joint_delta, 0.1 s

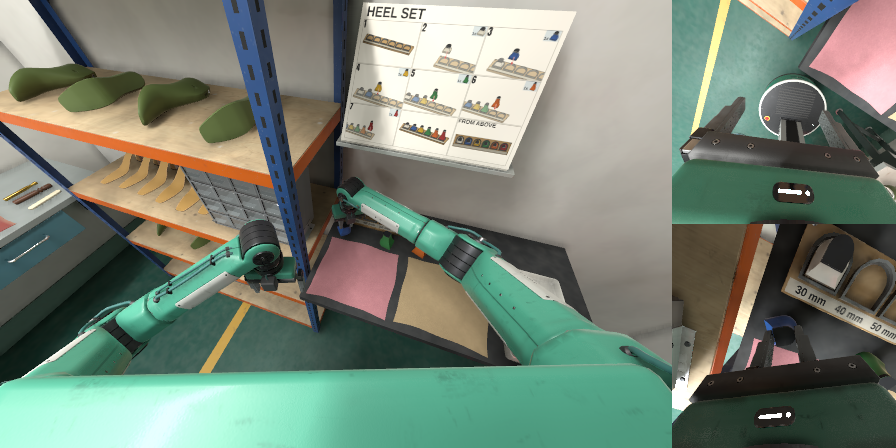R joints 55 12 -65 65 -134 80 33, 706 -51 49, 17 4 -99, 23 -97 0, 31. L joints 31 33 -50 129 51 -115 69, 398 147 154, 0 0 -100, 0 -100 0, 110. Torso joints 742. Base. Camera 134 0 729, 65 -1 -76, -2 -100 0

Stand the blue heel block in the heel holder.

R529534503509564501315491 L500500500500499500500500 B500500500
